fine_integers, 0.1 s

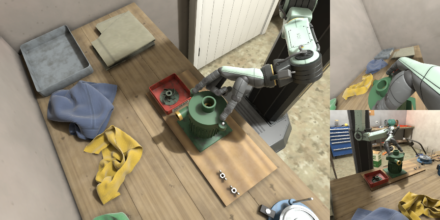R 500 107 188, 81 13 -56, 18 -98 2, 70, tips 20 -3 150, 20 119 150, 8 53 86, -13 49 77. Camera 740 350 756, -16 -45 -88, -87 48 -8
50026,10668,18798,-27101,-2523,-14326,7046,1973,-328,14957,1951,11942,14990,784,5316,8623,-1349,4871,7705

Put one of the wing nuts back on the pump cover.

49982,10650,18814,-27102,-2508,-14317,8151,1983,-1330,14728,1947,12484,14874,777,5251,8939,-1350,4882,7969
